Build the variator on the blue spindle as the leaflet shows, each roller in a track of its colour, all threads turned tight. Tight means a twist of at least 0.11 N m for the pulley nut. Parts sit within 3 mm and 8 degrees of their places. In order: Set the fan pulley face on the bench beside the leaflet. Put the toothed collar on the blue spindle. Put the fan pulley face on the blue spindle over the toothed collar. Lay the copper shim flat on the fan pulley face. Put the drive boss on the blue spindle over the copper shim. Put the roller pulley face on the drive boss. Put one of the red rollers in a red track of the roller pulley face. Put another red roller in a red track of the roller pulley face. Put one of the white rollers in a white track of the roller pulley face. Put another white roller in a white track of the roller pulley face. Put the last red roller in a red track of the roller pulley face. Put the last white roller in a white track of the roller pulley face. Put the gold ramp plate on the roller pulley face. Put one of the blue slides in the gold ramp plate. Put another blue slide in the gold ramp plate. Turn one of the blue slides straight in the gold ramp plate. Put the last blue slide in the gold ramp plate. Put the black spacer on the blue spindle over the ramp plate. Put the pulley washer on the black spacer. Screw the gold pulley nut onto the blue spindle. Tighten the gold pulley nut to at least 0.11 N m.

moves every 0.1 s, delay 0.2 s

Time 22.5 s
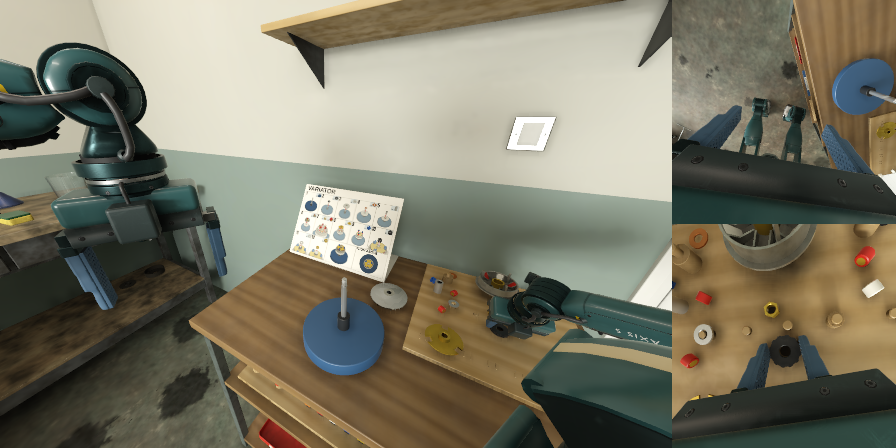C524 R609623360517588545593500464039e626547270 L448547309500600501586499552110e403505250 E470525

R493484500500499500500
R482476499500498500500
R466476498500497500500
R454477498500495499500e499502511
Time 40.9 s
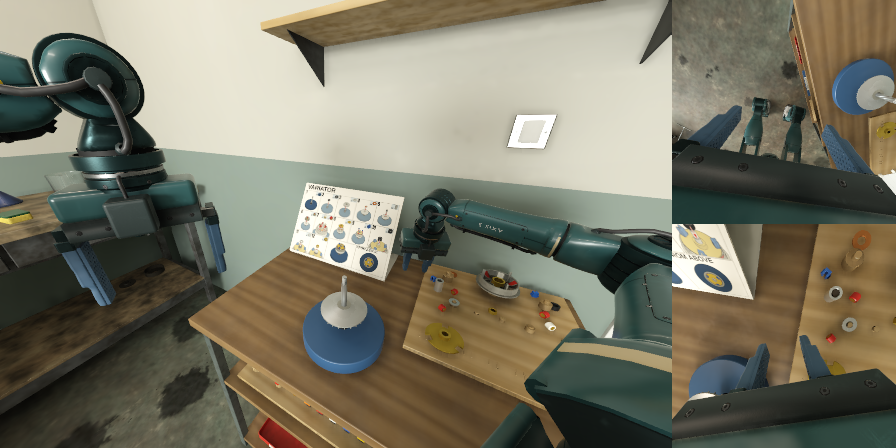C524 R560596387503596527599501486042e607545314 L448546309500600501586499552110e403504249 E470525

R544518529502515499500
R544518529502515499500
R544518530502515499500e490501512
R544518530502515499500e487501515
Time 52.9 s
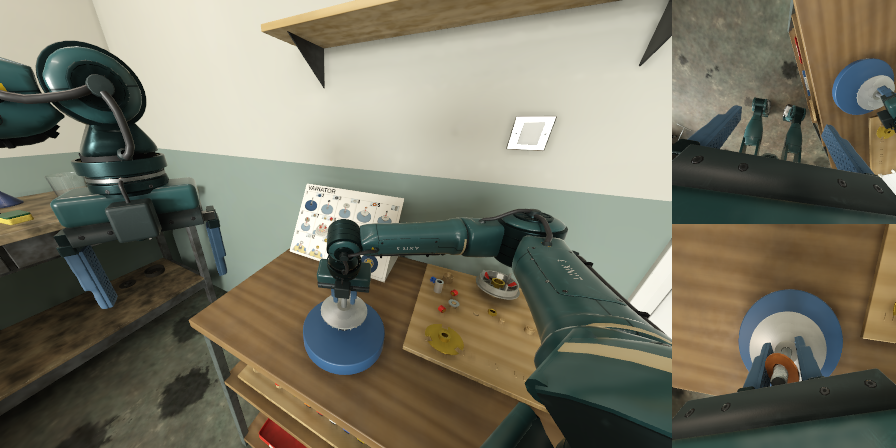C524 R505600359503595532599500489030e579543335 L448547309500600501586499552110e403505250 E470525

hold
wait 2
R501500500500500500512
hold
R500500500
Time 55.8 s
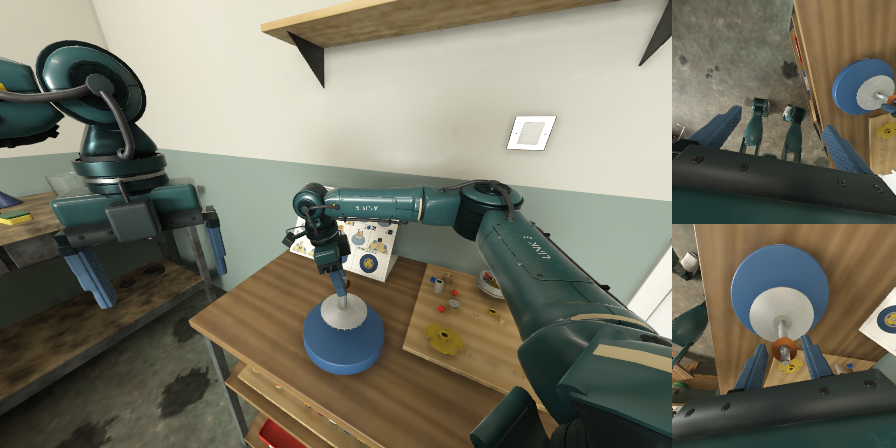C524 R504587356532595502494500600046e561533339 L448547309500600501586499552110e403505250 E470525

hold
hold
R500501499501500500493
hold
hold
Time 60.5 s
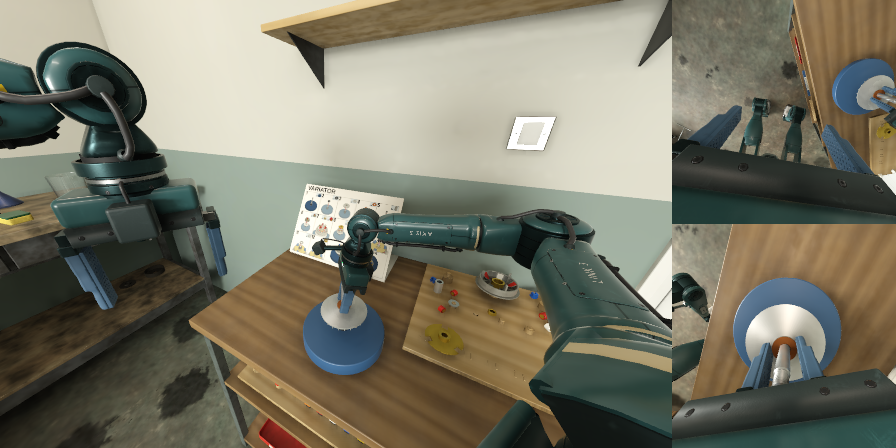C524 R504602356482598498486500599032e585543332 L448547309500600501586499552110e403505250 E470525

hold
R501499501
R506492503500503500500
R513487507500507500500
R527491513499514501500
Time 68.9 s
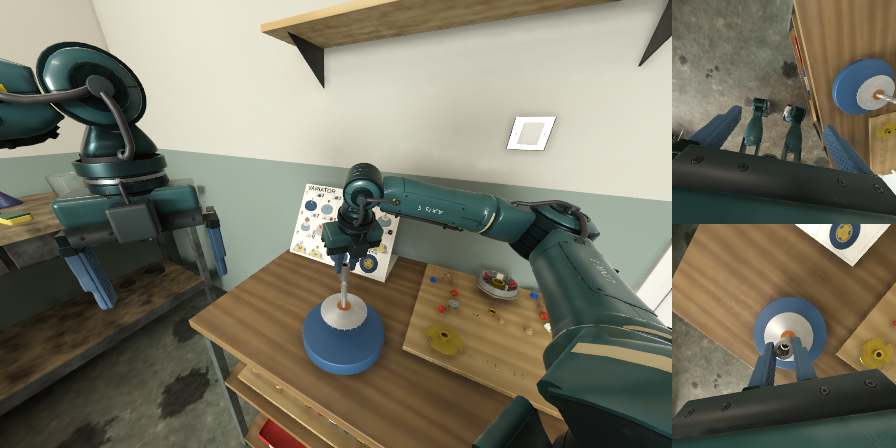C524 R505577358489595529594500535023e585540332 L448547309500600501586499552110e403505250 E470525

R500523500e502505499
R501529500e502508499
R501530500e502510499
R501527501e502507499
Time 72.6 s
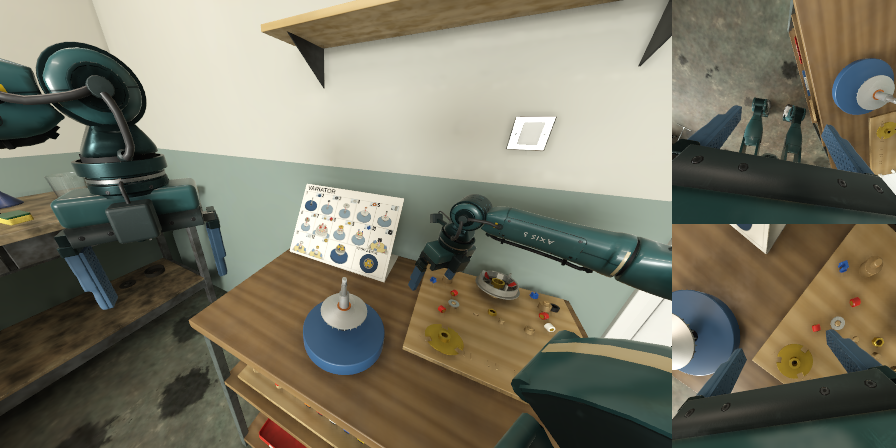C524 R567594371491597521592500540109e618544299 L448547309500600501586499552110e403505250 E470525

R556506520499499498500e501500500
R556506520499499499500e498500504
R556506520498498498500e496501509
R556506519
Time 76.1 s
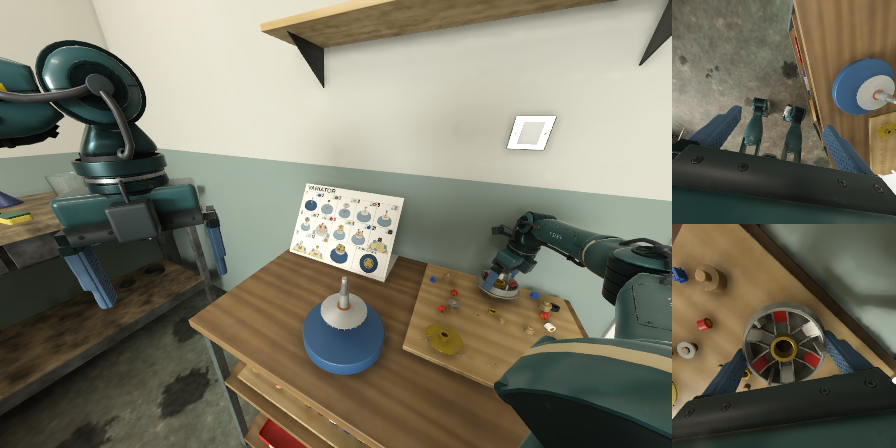C524 R624614392494599512589500545099e608548313 L448547309500600501586499552110e403505249 E470525

R477479490499501501500
R462480483499503501500
R452481479500504501500
R449481477500505501500
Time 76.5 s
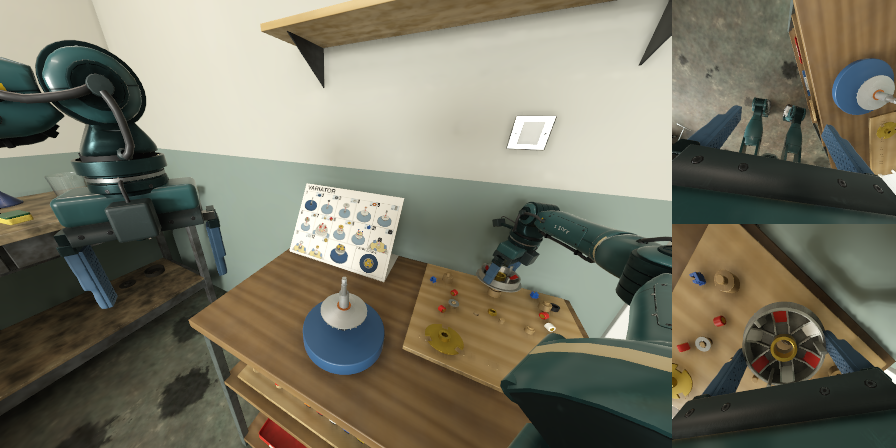C524 R621606391494599512590500544099e611546310 L448547309500600501586499552110e403505249 E470525

R448482477499504501500
R447481477499504501500
R448482477499504501500
R448482477499505501500
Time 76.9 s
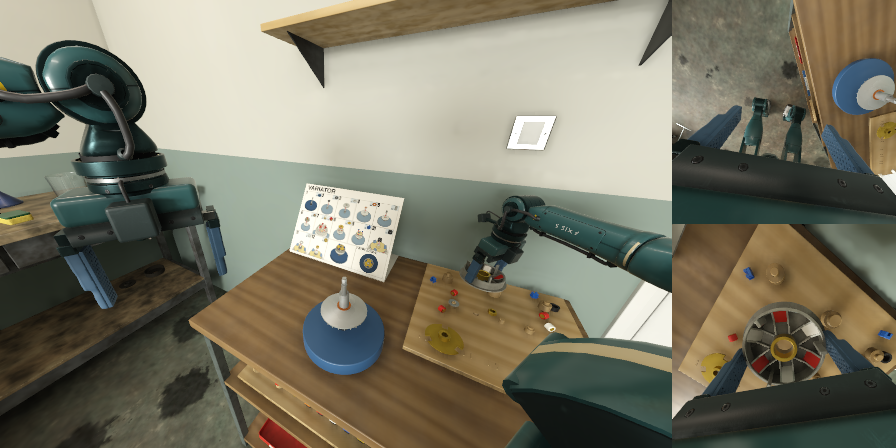C524 R601599382495599513592499539099e617544300 L448547309500600501586499552110e403505250 E470525

R448482477499505500500
R448481477499504500500
R448481477499504501500
R448481477499504501500
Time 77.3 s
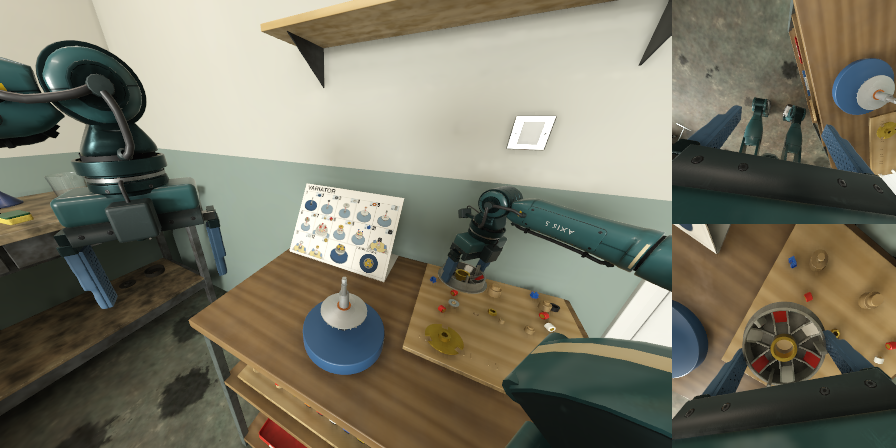C524 R581591372496599514595499532099e618543298 L448547309500600501586499552110e403505250 E470525

R448482477499504501500
R448482478499504500500
R449481478499504500500
R449481478499504500500e479497530 Le500499500
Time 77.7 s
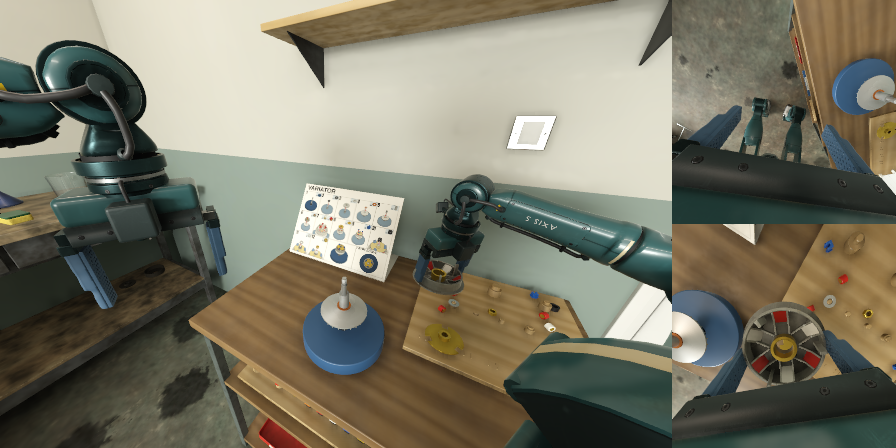C524 R560584362497599514596500526099e615543303 L448547309500600501586499552110e403505250 E470525

R450482477499504500500e476493530
R453482479500504500500
R463490483499504500500
R474496489
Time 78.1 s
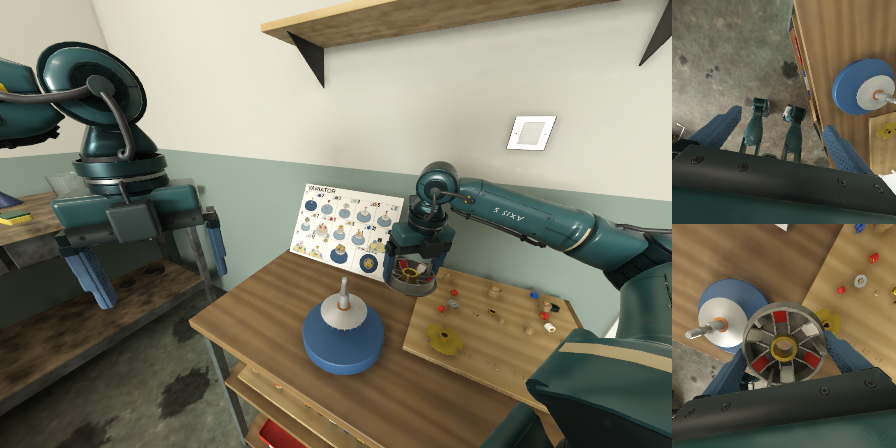C524 R539576353498599514598499520099e606543315 L448547309500600501586499552110e403505249 E470525

R487499494
hold
hold
hold
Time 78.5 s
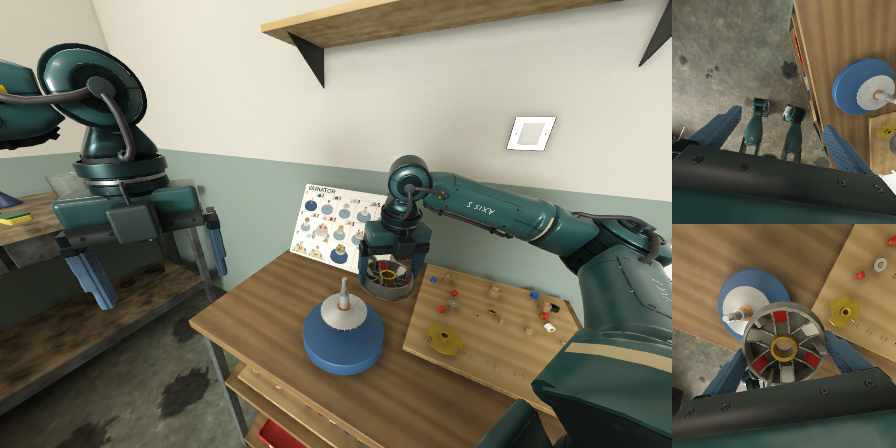C524 R527574347498599513599500517099e599541323 L448547309500600501586499552110e403505249 E470525

R491500505
R481500509501501500500
R473500512
R470500514502500500500
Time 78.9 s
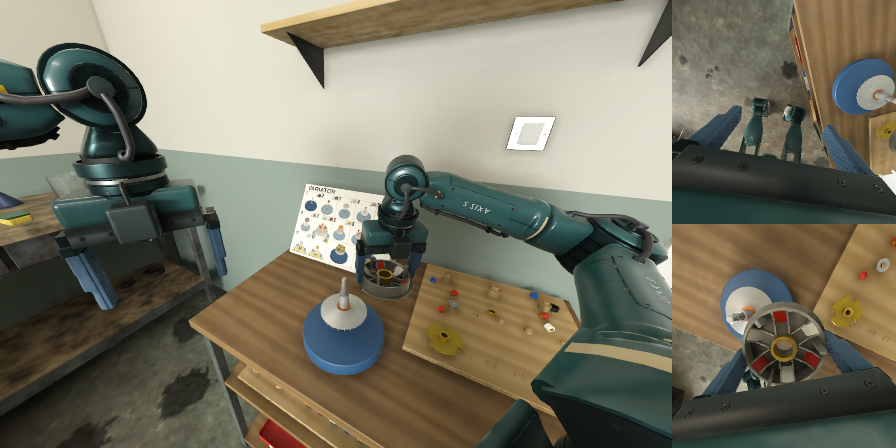C524 R525574349498599513599500517099e598541324 L448547309500600501586499552110e403505250 E470525

R469500515502500500500
R470500514e474496515
R474500512501501501500e479495511
R480500509502500501500
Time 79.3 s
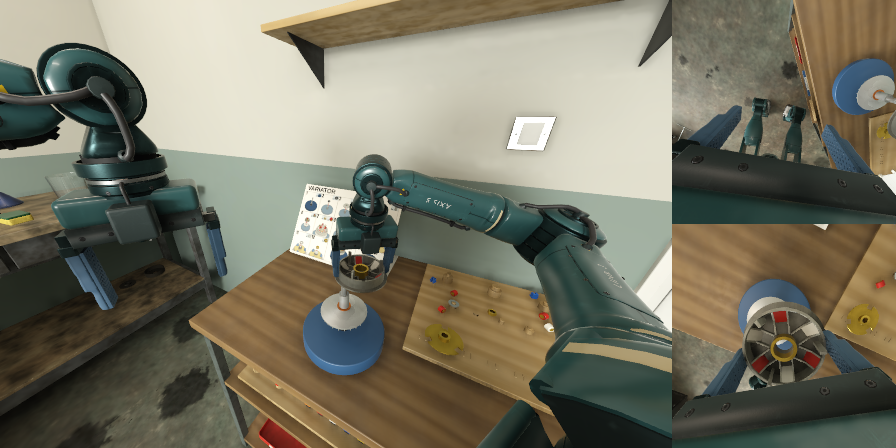C524 R512574354498599515599499516099e586541331 L448547309500600501586499552110e403505249 E470525

R489503505
R497508502
R500512500
R500516499
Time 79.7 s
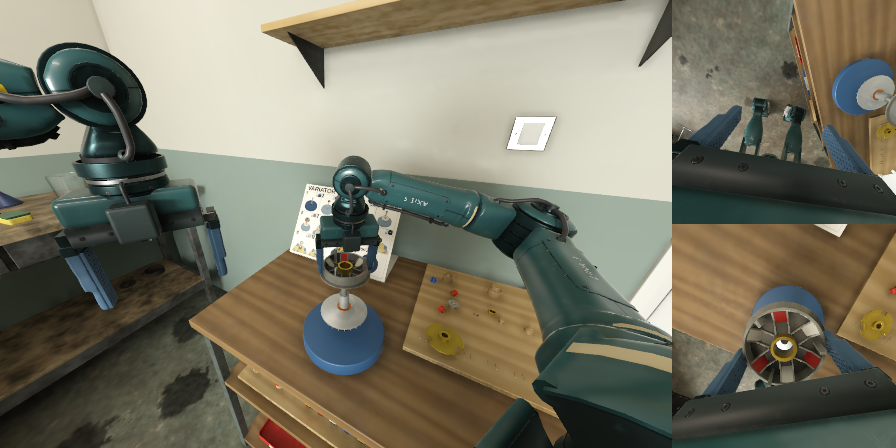C524 R505576357497599517599500516099e579540334 L448547309500600501586499552110e403505249 E470525

R500520499
R501522500
R501520500
R501518500
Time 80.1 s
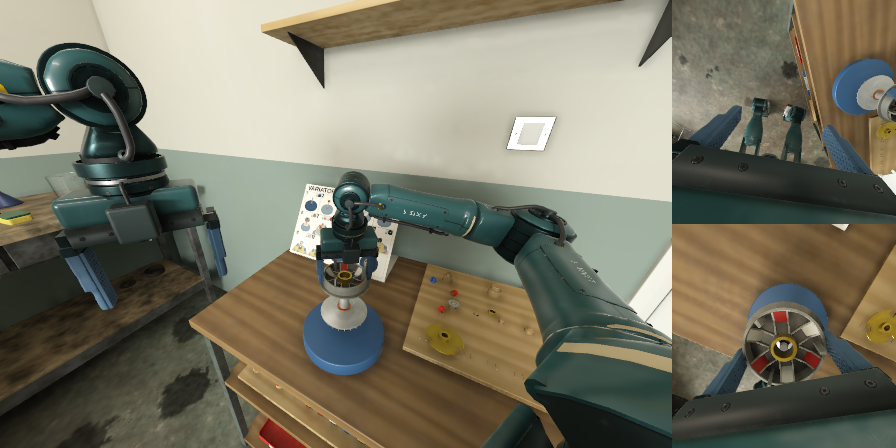C524 R505583357497599517599500516099e580542334 L448547309500600501586499552110e403505249 E470525

R500520500
R501525500
R501531499498500498500
R501522499
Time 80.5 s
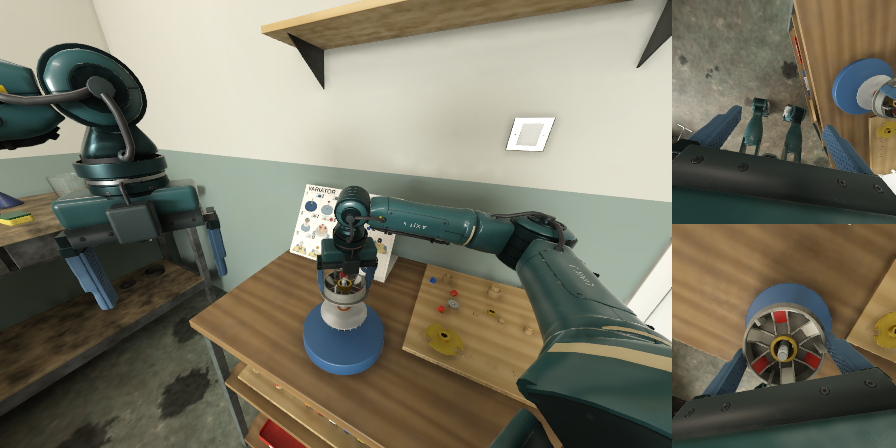C524 R505592358496598518599501516099e581546334 L448547309500600501586499552110e403505250 E470525

R502509500
hold
hold
R500499500500500500500
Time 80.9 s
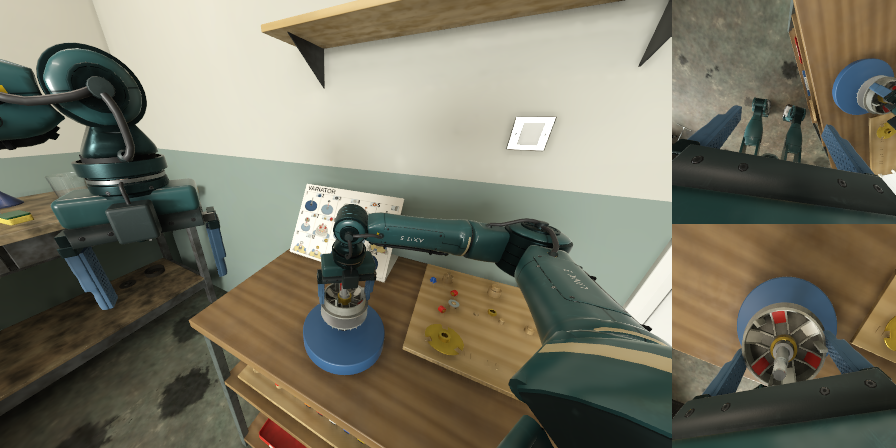C524 R505598357497599517599500516099e581548334 L448547309500600501586499552110e403505249 E470525

hold
hold
hold
R500500500500500500510
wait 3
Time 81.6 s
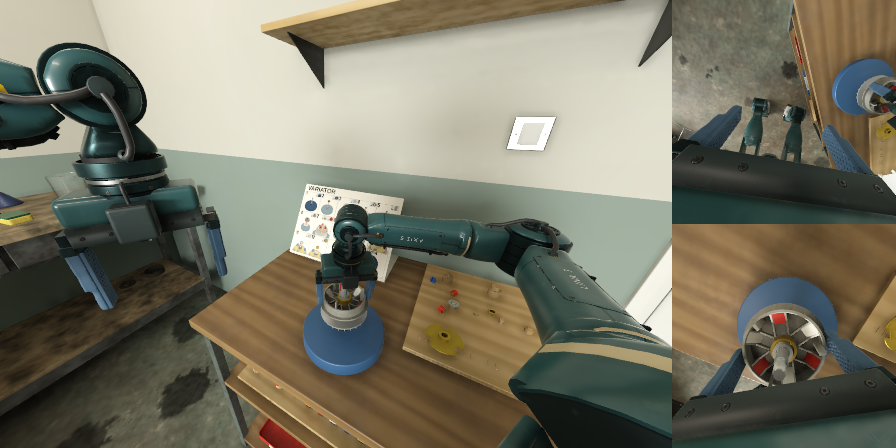C524 R505598357497599517599500516109e581548334 L448547309500600501586499552110e403505250 E470525

R500499500
R501492500
R501481501
R501469501
R500462500
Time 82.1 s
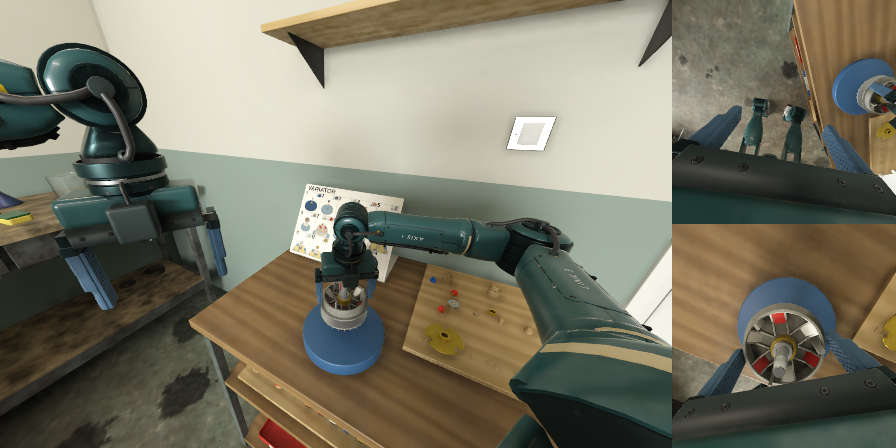C524 R506594357497599517599500516109e581547334 L448547309500600501586499552110e403505249 E470525

R500466499
R500475500
R500486500
hold
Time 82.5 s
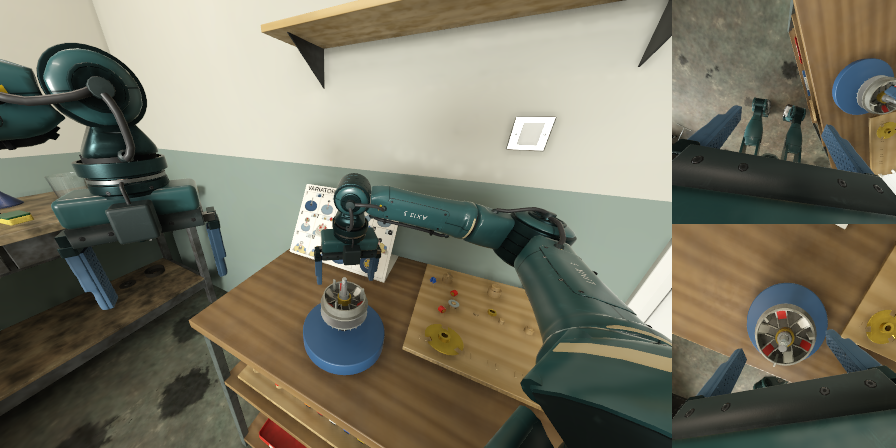C524 R506582357497599517599500516109e580543334 L448547309500600501586499552110e403505250 E470525

hold
hold
R506491503500500500460
R515484506499499500460
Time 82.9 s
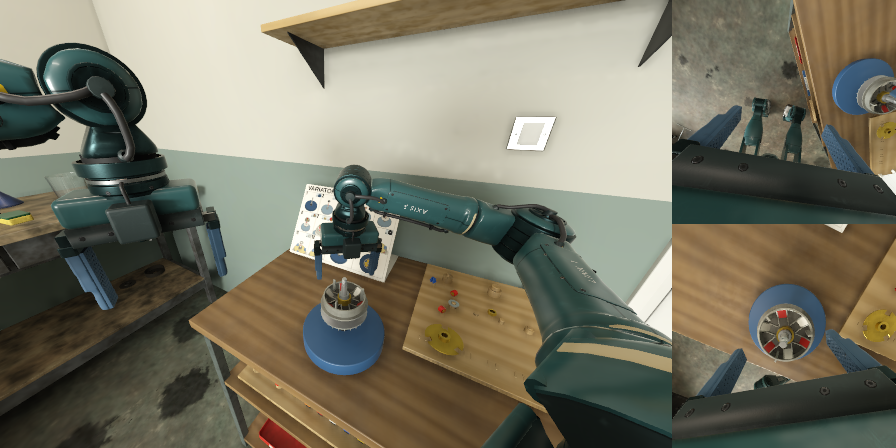C524 R506579357497599516599500516109e580542334 L448547309500600501586499552110e403505250 E470525

R529493511499497500460
R541511515498494500460
R548522518498494499460
R549523519498494499460
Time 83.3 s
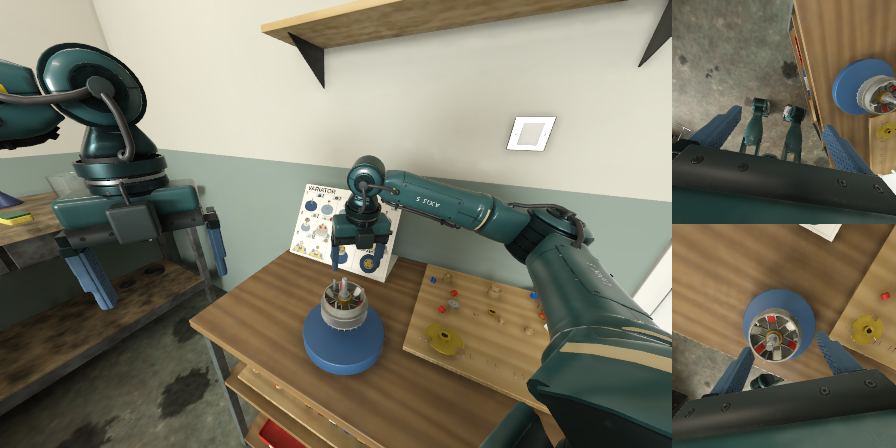C524 R514577360497599515598500519081e584541332 L448547309500600501586499552110e403505250 E470525

R549523519498494499460
R549523519498494500463
R549524518498494500500
R548523518498494499500
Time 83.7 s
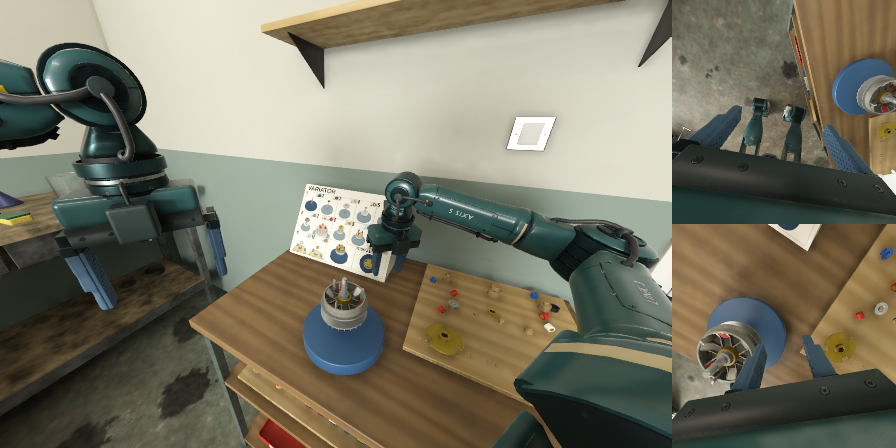C524 R534586368497599511596500528045e597545324 L448547309500600501586499552110e403505250 E470525

R548523519498494499500
R549523519498494499500
R549523519498494499500
R549523518498494499500
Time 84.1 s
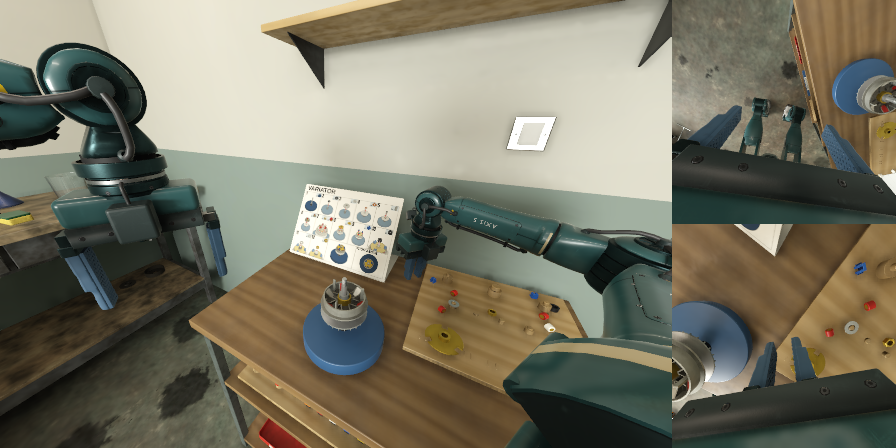C524 R554596377497600507593500536021e605546317 L448547309500600501586499552110e403505249 E470525

R549523519499494498500
R549523519499494498500
R548523519499493498500
R546522517498494499500
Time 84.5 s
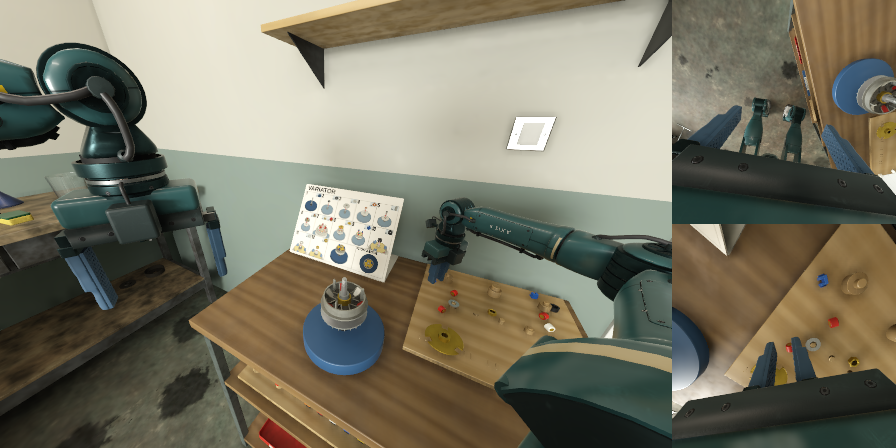C524 R574606384498600503590500544021e608547314 L448547309500600501586499552110e403505249 E470525

R535519514499495499500e493502509
R524516509
R510508505
R504503501500500499500
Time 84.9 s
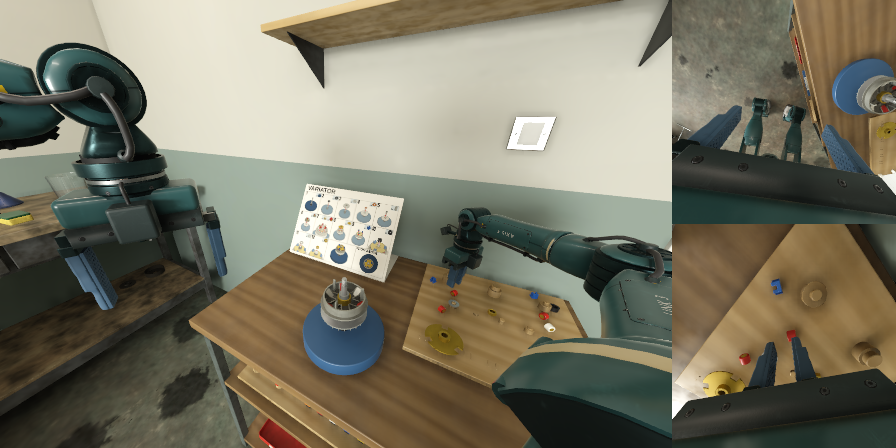C524 R591614391499600500586501551021e605549317 L448547309500600501586499552110e403505249 E470525

hold
hold
hold
hold
R500507500500499500500
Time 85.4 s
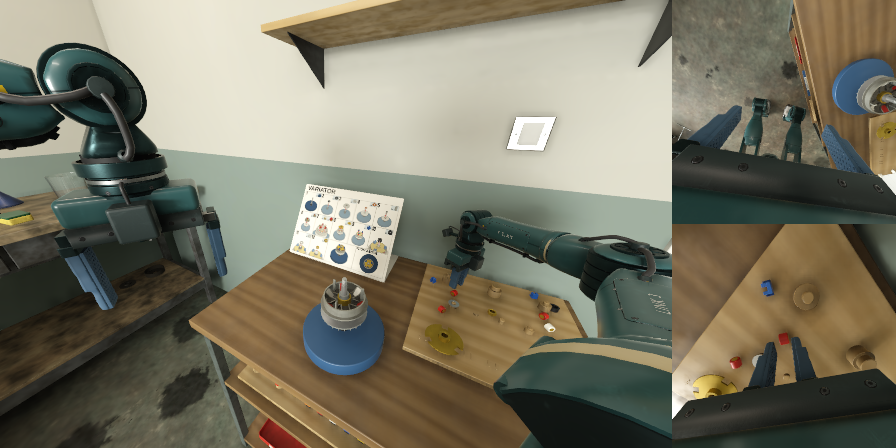C524 R592616392500600500586500551021e604549318 L448547309500600501586499552110e403505249 E470525

R499514501
R499517500
R499513500
R500507500
hold
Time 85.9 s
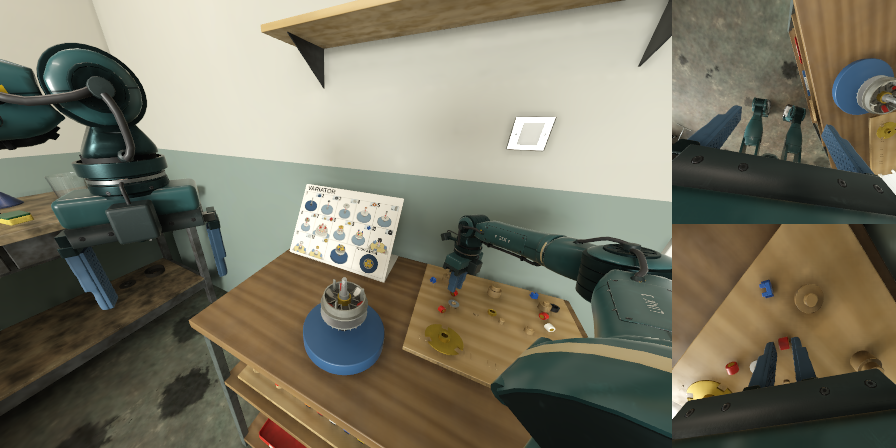C524 R592620392500600500585500552021e603550318 L448547309500600501586499552110e403505249 E470525

hold
R500500500
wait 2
R501500500500500500487
hold
R500500500
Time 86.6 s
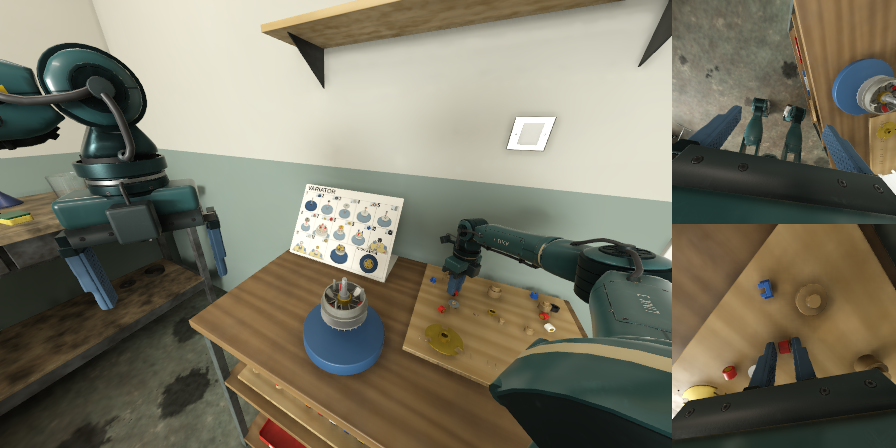C524 R592622392500600500585500552021e603550319 L448547309500600501586499552110e403505250 E470525

hold
R497494499
R493484498500501500495
R482477494500503500500
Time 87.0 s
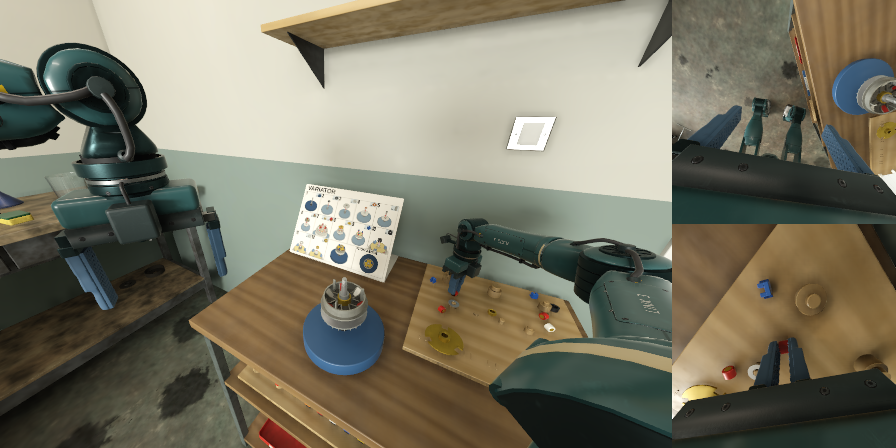C524 R592622392500600500585500552013e603550319 L448547309500600501586499552110e403505250 E470525

R466476490500506500500
R455477487499507500500
R452477486499508500500
R452477485499508501500
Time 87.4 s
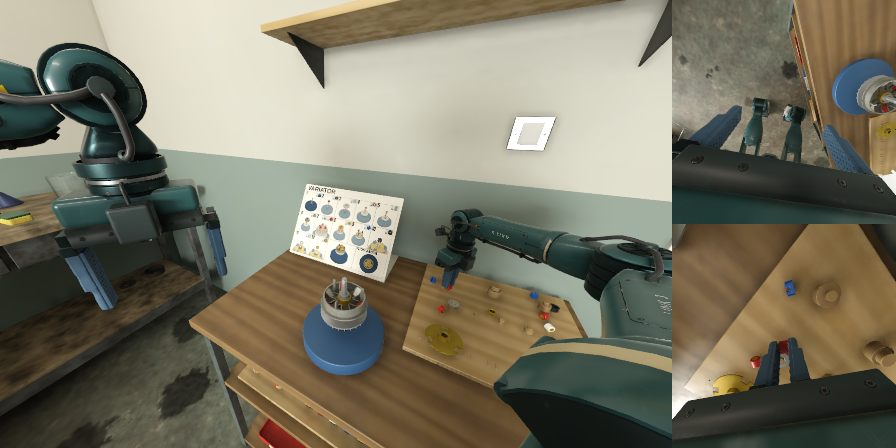C524 R583613389500600501588500547013e605548317 L448547309500600501586499552110e403505250 E470525

R452478485499508501500
R452477486499507501500
R452478486499507500500
R452477486499508500500e487495514
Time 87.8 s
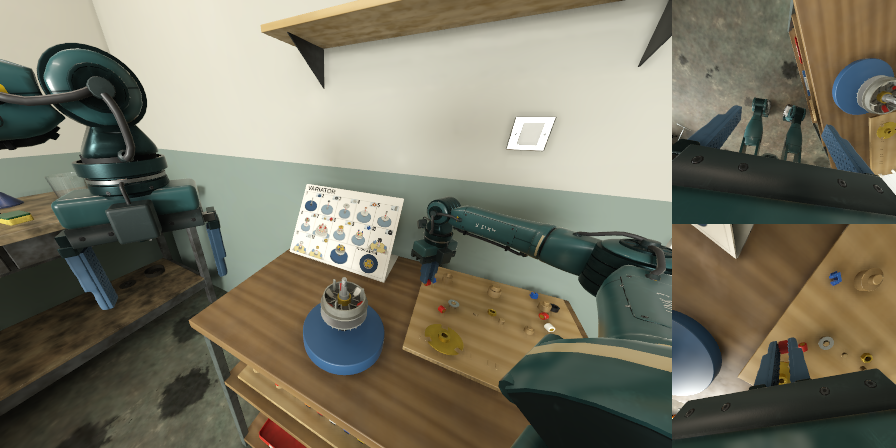C524 R563604382500600500593500537013e604547318 L448547309500600501586499552110e403505250 E470525

R452478486499508500500
R452477486499508500500
R452478485499508500500
R452477486499508500500
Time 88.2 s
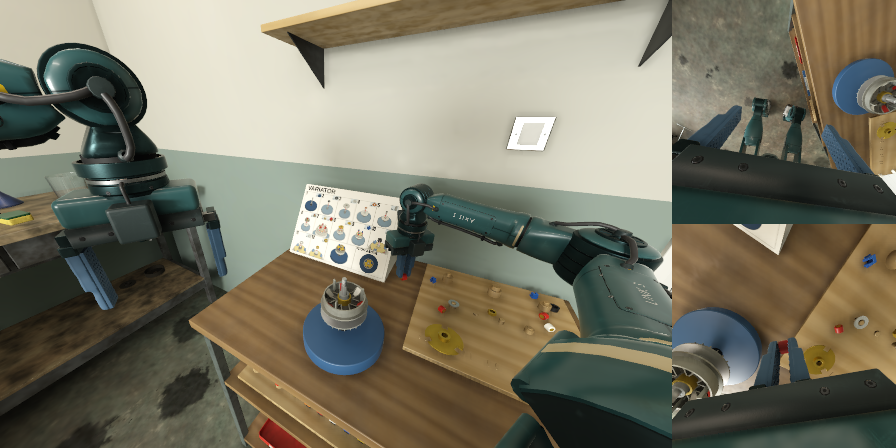C524 R543594376500600500597500526013e599546323 L448547309500600501586499552110e403505250 E470525

R453477486500508500500
R453477486500507500500
R453477486500507500500
R456488487499507500500e470491514
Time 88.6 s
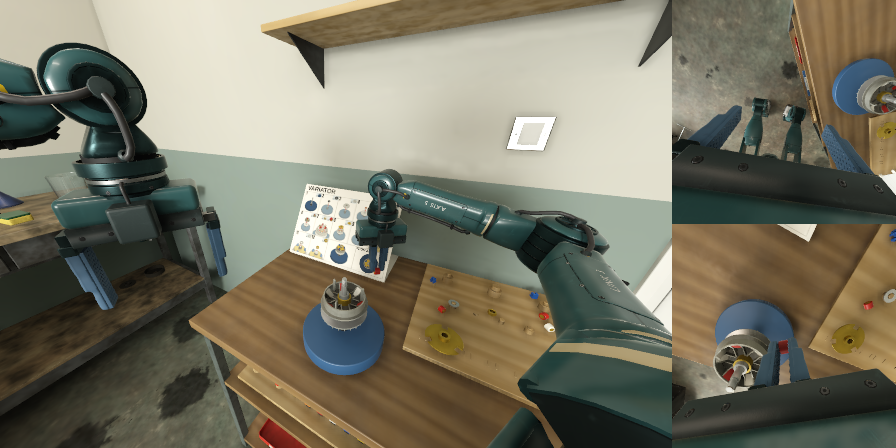C524 R524585370501600500599499515013e588544330 L448547309500600501586499552110e403505249 E470525

R462506489499507500500e475499511
R474520493e485506506
R488525497500502501500
R497520499
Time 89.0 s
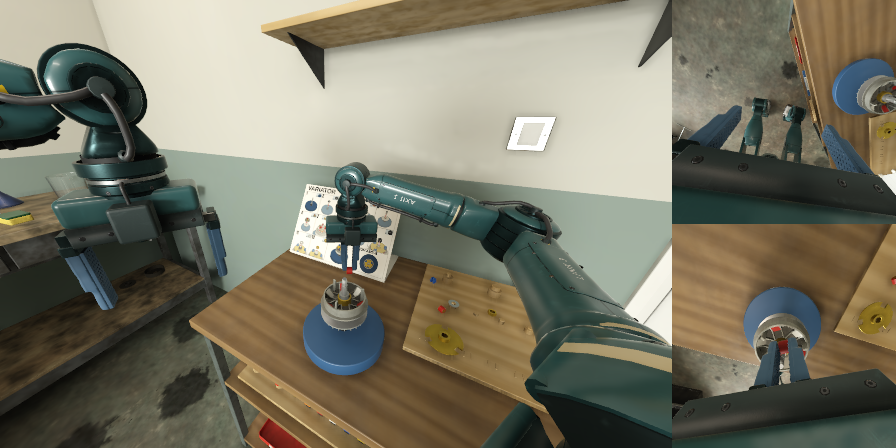C524 R507583365501600500600499505013e576542336 L448547309500600501586499552110e403505250 E470525

hold
hold
hold
hold
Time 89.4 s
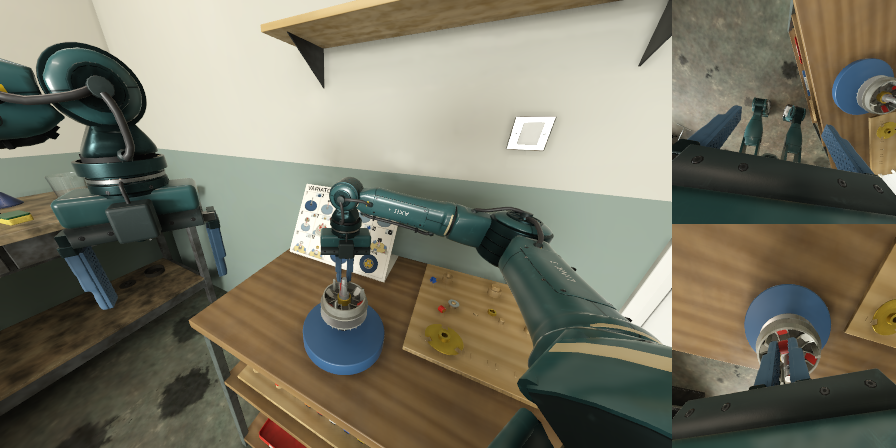C524 R505589364500600500600500504013e575545336 L448547309500600501586499552110e403505250 E470525

hold
R500502499500498500500
R500505498500496500500
R500511499
R500516500
R500516500
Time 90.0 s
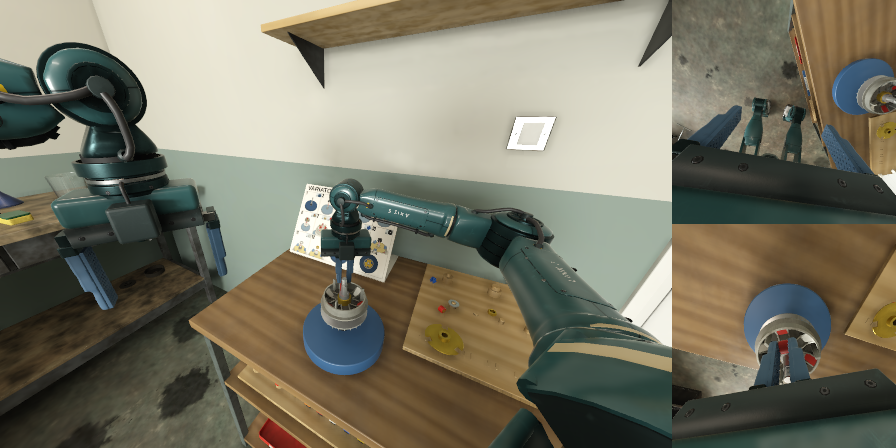C524 R505591364500600500600500508013e575545336 L448547309500600501586499552110e403505250 E470525

R500512499
hold
R501502500
hold
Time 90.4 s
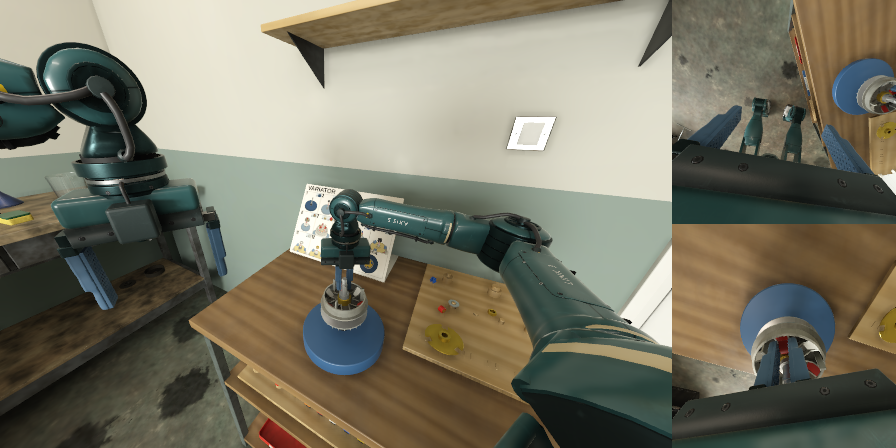C524 R505596363500600500600500508013e575547336 L448547309500600501586499552110e403505250 E470525

hold
R500500500
R500500500500500500510
R500500500500500500503
R500498500
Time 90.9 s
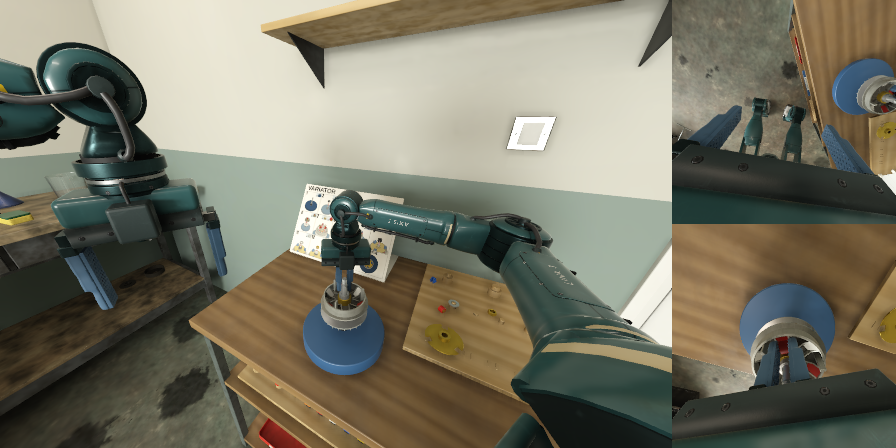C524 R505596364500600500600500508013e575547336 L448547309500600501586499552110e403505250 E470525

R500487500
R502473500
R511464501500505500500
R523465503500511500500
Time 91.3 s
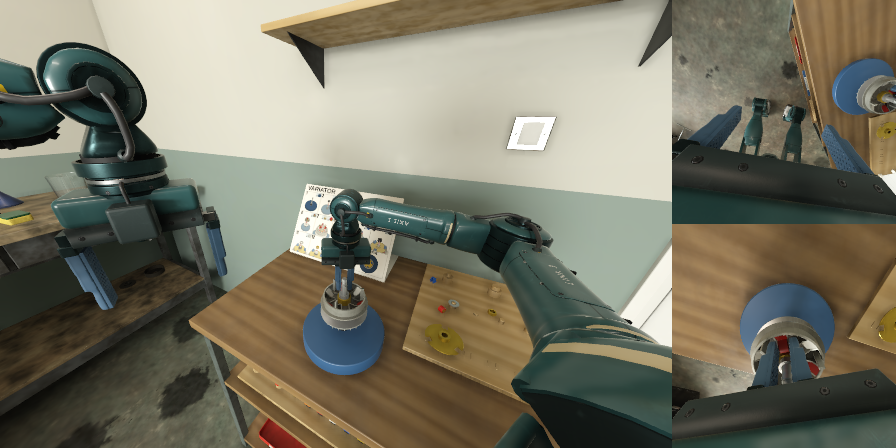C524 R505594364500600500600500508016e575547336 L448547309500600501586499552110e403505249 E470525

R537486505500518500500
R546509505500523500500
R550524506499525500500
R550527506499524500500
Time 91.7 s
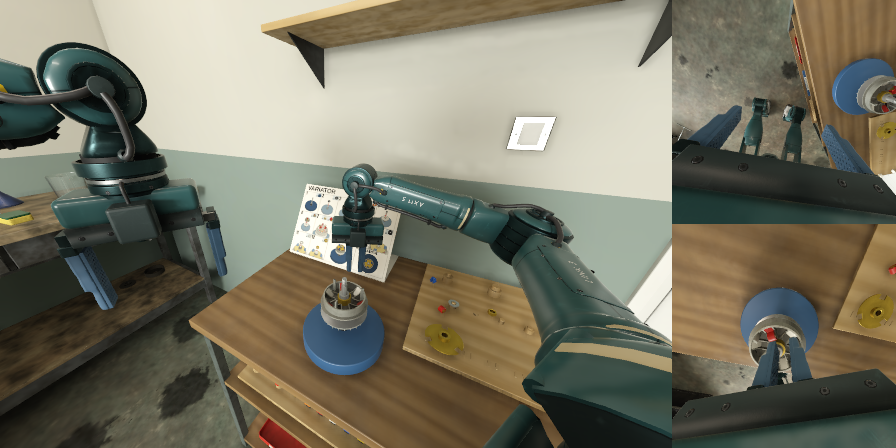C524 R514582365500600500600500494016e581543334 L448547309500600501586499552110e403505250 E470525

R550527506499524499500
R550526506500525499500
R550526506500525500500
R550527506500524500500
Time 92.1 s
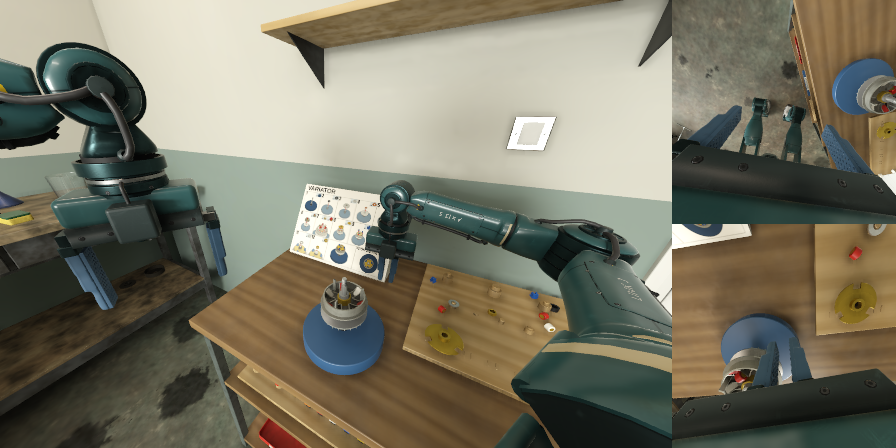C524 R534592368500600500591500459016e596546325 L448547309500600501586499552110e403505249 E470525

R550527506500524500500
R549526507500524500500
R549525507500524500500
R546525506500522500500
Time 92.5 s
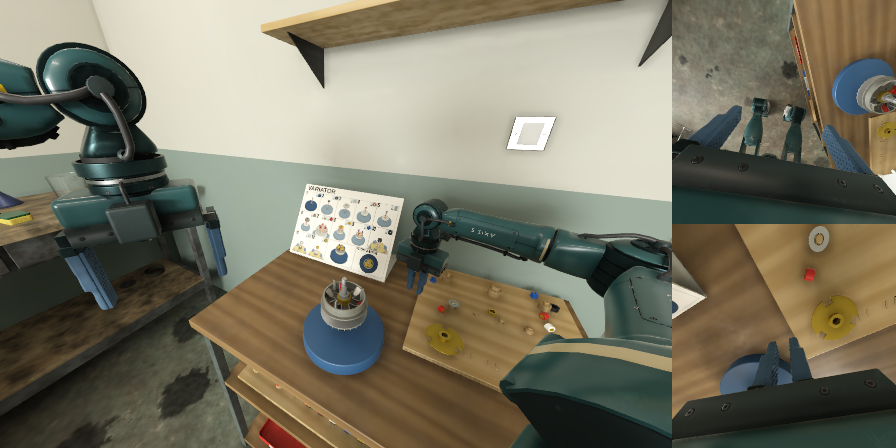C524 R555603371500600500572500430016e607547315 L448547309500600501586499552110e403505249 E470525

R535522504500517500500
R522516503500511500500
R510509501500505499500
R503503500500502499500
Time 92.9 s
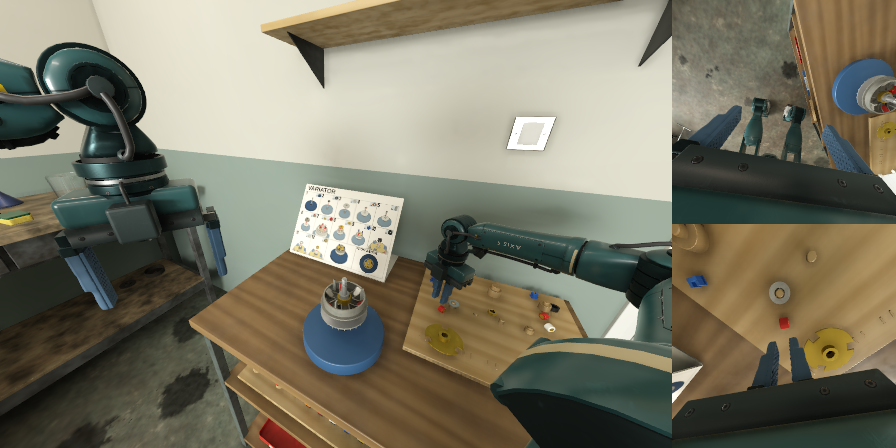C524 R573614373500600500547500412016e612546309 L448547309500600501586499552110e403505249 E470525

hold
hold
hold
R500500500
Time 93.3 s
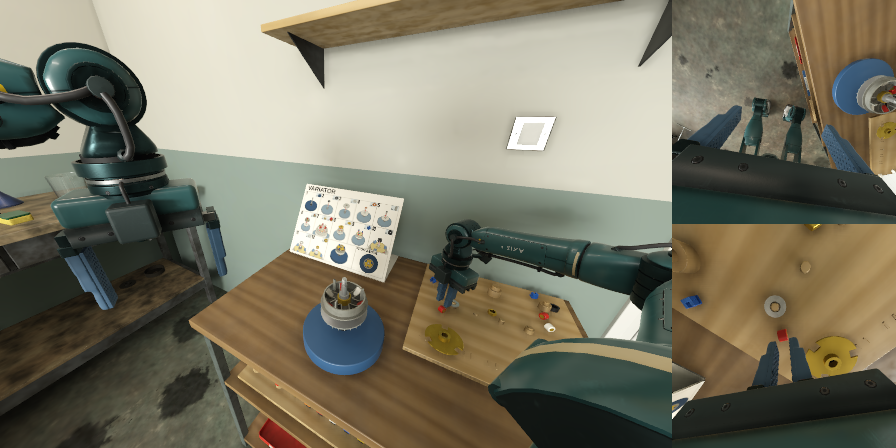C524 R576616374500600500543500410016e612546309 L448547309500600501586499552110e403505249 E470525

R500501500500499500506
R500507501500498501500
R501513501500497501500
R501515501
R500513500
hold
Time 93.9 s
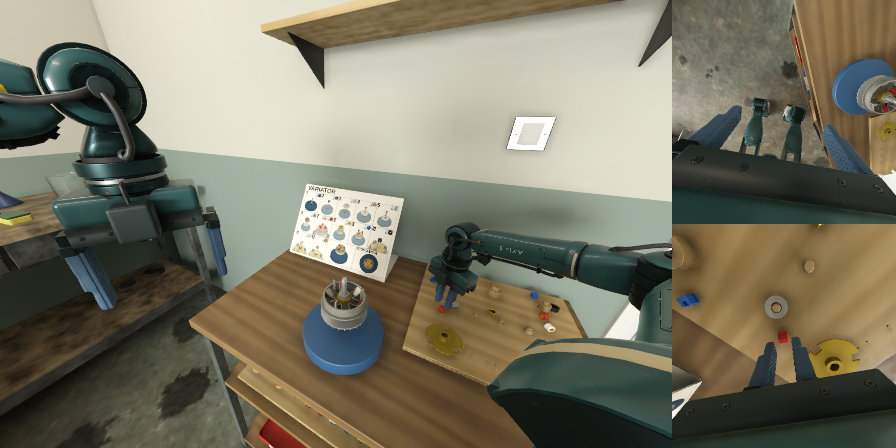C524 R576619374500600500545500411022e612547309 L448547309500600501586499552110e403505250 E470525

R500503500
hold
hold
hold
R500500500500500500487
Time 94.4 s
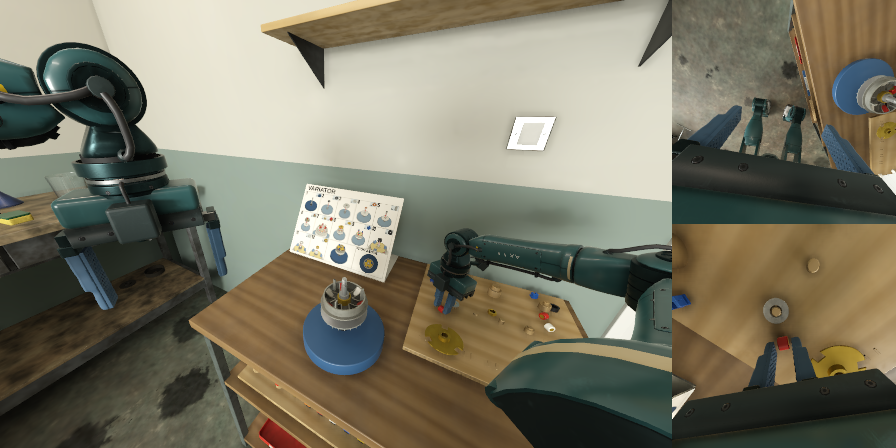C524 R576622374499600500546500411022e611547310 L448547309500600501586499552110e403505250 E470525

hold
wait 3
R500500500500500500494
R500492500
R499479499
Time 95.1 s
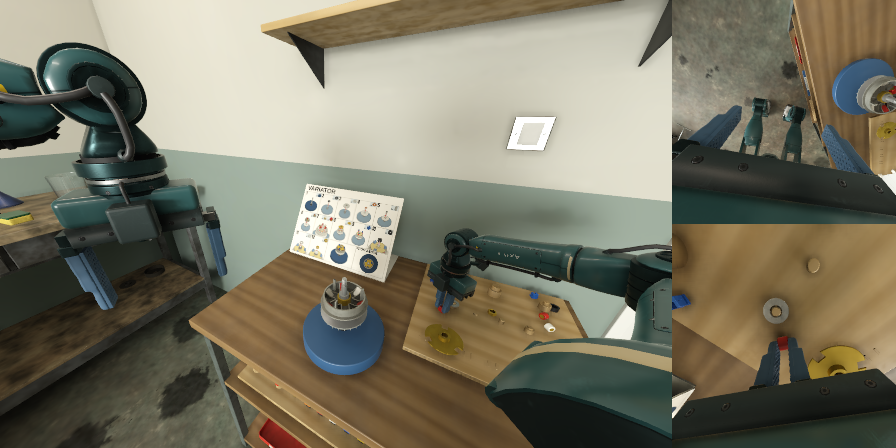C524 R576622374499600500546500411013e611547310 L448547309500600501586499552110e403505250 E470525

R496465499
R492454498500499500500
R485448496
R478448494500498500500
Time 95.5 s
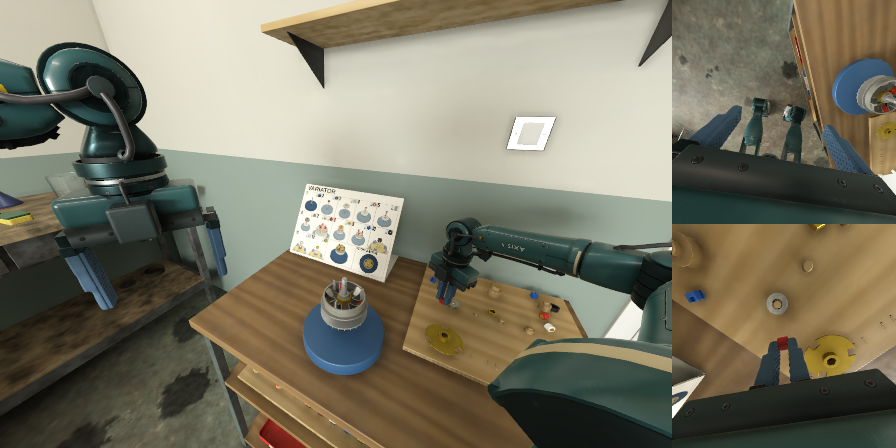C524 R575612374499600500546500411013e612546308 L448547309500600501586499552110e403505250 E470525

R471453492
R465459490499498500500
R459464489499498500500e486496518 Le500500500
R454469488499497500500
